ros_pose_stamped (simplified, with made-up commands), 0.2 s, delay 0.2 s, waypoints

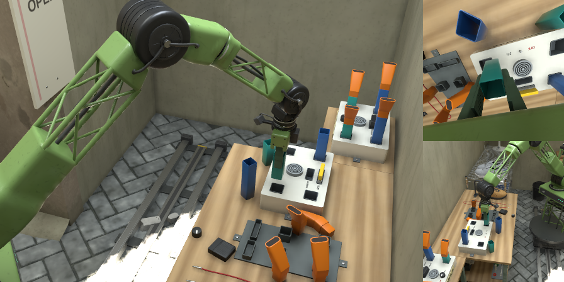R 958 41 145, 0 0 -100, 72 69 0, 33. Base. Camera 239 -874 1049, 38 72 -58, 89 -46 1
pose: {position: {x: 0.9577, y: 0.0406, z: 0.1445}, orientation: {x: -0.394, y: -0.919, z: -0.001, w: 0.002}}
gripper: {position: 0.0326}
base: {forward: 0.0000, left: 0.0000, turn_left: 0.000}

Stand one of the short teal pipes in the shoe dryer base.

pose: {position: {x: 0.9462, y: 0.0241, z: 0.1326}, orientation: {x: -0.390, y: -0.921, z: -0.001, w: 0.002}}
gripper: {position: 0.0217}
base: {forward: 0.0001, left: 0.0000, turn_left: 0.000}
